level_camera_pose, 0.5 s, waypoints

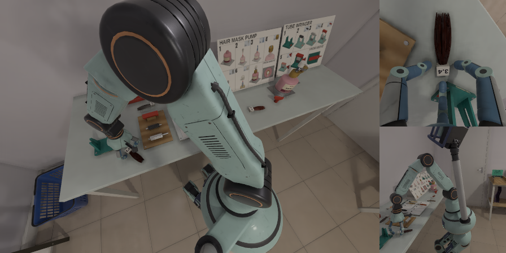R -301 578 223, -11 99 -4, -89 -12 -44, 51, tips 0 -34 146, 30 17 147, -29 17 146. Base. Camera 598, 0 86 52, 100 0 0
R425645306489599496411488456051t500500500i500500500m500500500 B500500500

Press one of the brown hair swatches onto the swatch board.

R425644306489599496411488456017t500516498i483490496m516491497
